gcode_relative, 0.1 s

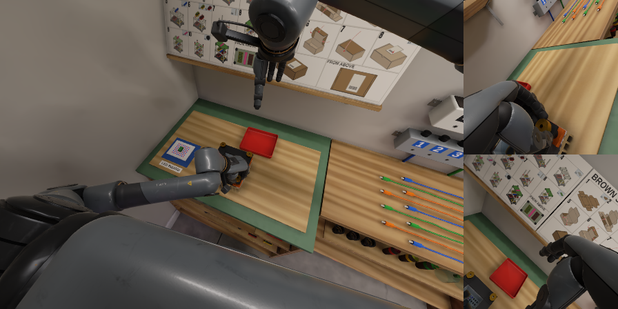R 503 50 454, 0 0 -100, 100 0 0, 96, tips 17 -13 122, 29 106 123, 6 107 125, -18 107 121. L 412 78 106, -2 -1 -100, -78 63 1, 18, tips 17 -29 123, 25 -63 125, 6 -64 124, -13 -40 58. Base. Head 16 56. Camera 118 21 714, 54 15 -83, 28 -96 0

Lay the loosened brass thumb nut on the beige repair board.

T2 G91 G1 X-0.4 Y-1.2 Z-0.7 A-0.1 B0.1 C12.8 S3.7
